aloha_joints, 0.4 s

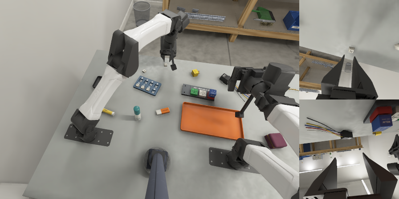R joints -1 -39 154 2 84 -6, 358 -294 110, 89 8 -46, -12 99 -5, 75. L joints 33 58 36 70 104 40, 512 22 39, 36 5 -93, -16 99 -1, 26. Camera -93 12 629, 50 9 -86, 17 -99 0
[0.575, 1.019, 0.625, 1.215, 1.809, 0.702, 0.34, -0.022, -0.681, 2.687, 0.043, 1.467, -0.108, 1.00]

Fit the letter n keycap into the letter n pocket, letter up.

[0.576, 1.053, 0.625, 1.215, 1.812, 0.693, 0.34, -0.022, -0.681, 2.687, 0.043, 1.467, -0.108, 1.00]
